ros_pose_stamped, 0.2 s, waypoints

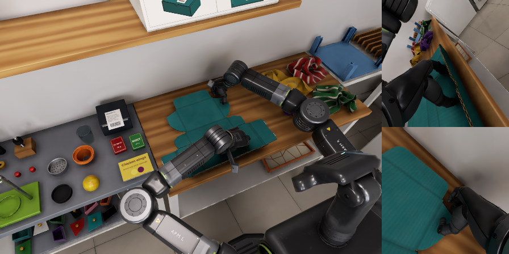R 736 -54 8, -18 -1 -98, 98 5 -18, 28, tips 16 17 107, 16 76 107, 6 43 75, -10 40 66, -21 39 59. L 477 15 18, 28 -3 -96, 0 100 -3, 80, tips 14 1 124, 24 -95 125, 6 -94 125, -10 -40 65, -21 -39 58. Base. Camera 96 376 833, 54 -25 -81, -40 -92 1
right_pose: {position: {x: 0.7363, y: -0.0543, z: 0.0081}, orientation: {x: -0.686, y: -0.722, z: 0.066, w: 0.063}}
right_gripper: {position: 0.0282}
right_thumb: {thumb_x: 0.0156, thumb_y: 0.0167, thumb_z: 0.1066}
right_index: {index_x: 0.0161, index_y: 0.0765, index_z: 0.1073}
right_middle: {middle_x: 0.0063, middle_y: 0.0433, middle_z: 0.0747}
right_ring: {ring_x: -0.0096, ring_y: 0.0404, ring_z: 0.0659}
right_little: {little_x: -0.0211, little_y: 0.0387, little_z: 0.0593}
left_pose: {position: {x: 0.4771, y: 0.0151, z: 0.0177}, orientation: {x: -0.004, y: 0.990, z: -0.016, w: 0.142}}
left_gripper: {position: 0.0804}
left_thumb: {thumb_x: 0.0142, thumb_y: 0.0011, thumb_z: 0.1238}
left_index: {index_x: 0.0237, index_y: -0.0948, index_z: 0.1254}
left_middle: {middle_x: 0.0065, middle_y: -0.0937, middle_z: 0.1254}
left_ring: {ring_x: -0.0096, ring_y: -0.0400, ring_z: 0.0647}
left_little: {little_x: -0.0213, little_y: -0.0392, little_z: 0.0583}
base: {forward: 0.0000, left: 0.0000, turn_left: 0.000}

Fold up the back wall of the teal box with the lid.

right_pose: {position: {x: 0.7375, y: -0.0539, z: 0.0058}, orientation: {x: -0.686, y: -0.722, z: 0.064, w: 0.060}}
right_gripper: {position: 0.0281}
right_thumb: {thumb_x: 0.0162, thumb_y: 0.0162, thumb_z: 0.1068}
right_index: {index_x: 0.0161, index_y: 0.0768, index_z: 0.1073}
right_middle: {middle_x: 0.0062, middle_y: 0.0436, middle_z: 0.0746}
right_ring: {ring_x: -0.0096, ring_y: 0.0404, ring_z: 0.0660}
right_little: {little_x: -0.0206, little_y: 0.0388, little_z: 0.0594}
left_pose: {position: {x: 0.4794, y: 0.0170, z: 0.0059}, orientation: {x: -0.003, y: 0.990, z: -0.016, w: 0.139}}
left_gripper: {position: 0.0778}
left_thumb: {thumb_x: 0.0150, thumb_y: -0.0011, thumb_z: 0.1240}
left_index: {index_x: 0.0239, index_y: -0.0930, index_z: 0.1261}
left_middle: {middle_x: 0.0065, middle_y: -0.0938, middle_z: 0.1254}
left_ring: {ring_x: -0.0097, ring_y: -0.0400, ring_z: 0.0647}
left_little: {little_x: -0.0211, little_y: -0.0392, little_z: 0.0584}
base: {forward: 0.0003, left: 0.0000, turn_left: 0.000}
